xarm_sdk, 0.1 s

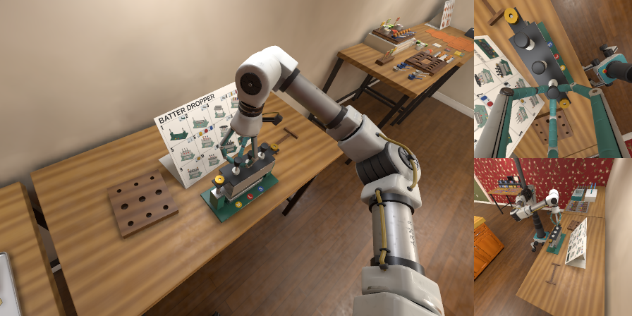R 491 -447 1099, 1 0 -100, -38 93 0, 21, tips 0 -17 198, 15 9 199, -14 8 199. Base. Camera 266 -92 1627, 34 -53 -78, -73 -67 13
arm.set_servo_cartesian([491.1, -446.6, 1099.1, -179.8, 0.4, -157.8])
arm.set_gripper_position(103)
arm.move_thumb(0.0, -16.8, 198.2)
arm.move_index(15.4, 8.5, 198.8)
arm.move_middle(-14.3, 8.4, 198.7)
base.move(0.0, 0.0, 0.0)

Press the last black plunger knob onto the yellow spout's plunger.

arm.set_servo_cartesian([490.7, -447.4, 1082.7, -179.8, 0.3, -157.8])
arm.set_gripper_position(31)
arm.move_thumb(0.0, -1.7, 193.2)
arm.move_index(-5.7, -4.3, 189.8)
arm.move_middle(6.0, -3.6, 190.7)
